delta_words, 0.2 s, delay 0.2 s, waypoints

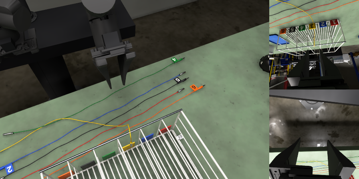R -348 498 474, 7 100 -1, 93 -6 36, 75. L -36 410 289, 24 71 -66, 94 0 34, 30. Camera 607, 2 84 55, 100 -2 0

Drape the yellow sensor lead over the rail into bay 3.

R right 0 L left 1 up 1 away 6 tipaway 0
